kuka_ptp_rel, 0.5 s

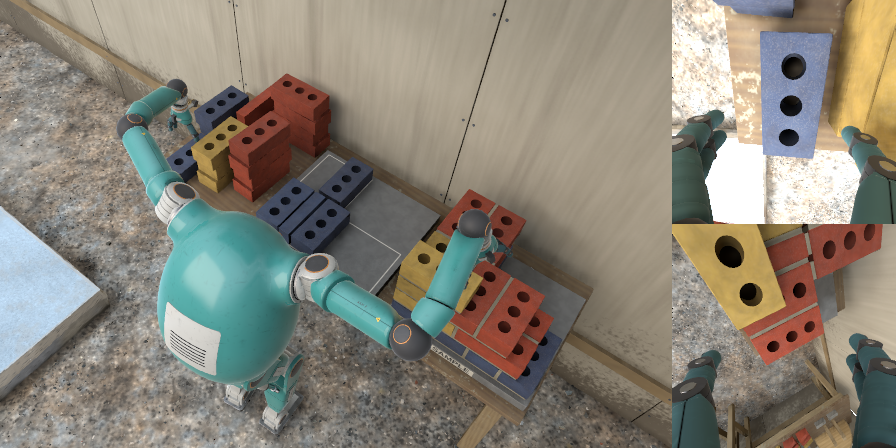R joints 101 134 -60 105 -78 97 -155, 308 -596 466, 26 -26 -93, 85 -39 35, 126, tips 0 -75 146, 12 74 147, -12 74 147. L joints 81 90 -80 63 -77 73 -106, 484 621 157, 0 7 -100, -13 -99 -7, 120, tips 0 69 146, 12 -68 147, -12 -68 147. Torso joints 436. Base. Camera -587 -616 1704, 53 28 -80, 51 -86 4

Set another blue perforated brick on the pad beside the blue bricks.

R: PTP_REL {A1 0.10, A2 0.06, A3 0.25, A4 -0.13, A5 0.06, A6 0.19, A7 -0.09}
L: PTP_REL {A1 -4.73, A2 -5.79, A3 -4.34, A4 -4.78, A5 2.85, A6 -8.90, A7 -1.63}
L: GRIP(120.1)
SET_torso({t1 -1.0})
